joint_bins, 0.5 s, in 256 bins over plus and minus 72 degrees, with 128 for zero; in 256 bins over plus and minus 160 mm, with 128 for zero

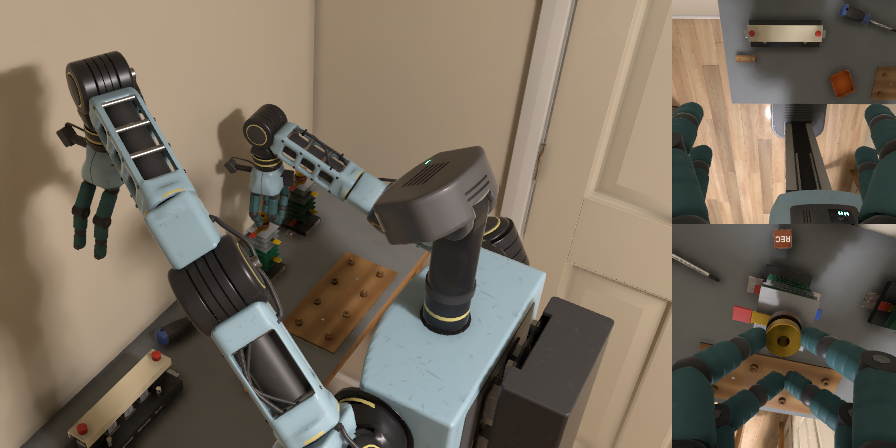R joints 59 29 -25 60 39 -113 81, 581 -353 159, -4 -1 -100, 25 -97 0, 21, tips 19 -19 131, 19 18 131, -19 7 127, -19 -7 128. L joints 144 2 -138 40 -26 111 -65, 506 119 514, 0 0 -100, 0 -100 0, 112, tips 19 66 131, 19 -66 131, -19 -66 131, -19 66 131. Torso joints 706. Base. Camera -214 786 1302, 38 -67 -64, -86 -51 3

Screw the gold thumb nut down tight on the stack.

126 116 145 127 110 125 225 13 128 126 128 128 132 129 128 132 129 128 125 129 128 128 128 128 128 128 128 255 128 128 128 128 128 128 128 128 128 128 128 128 128 128 128 128
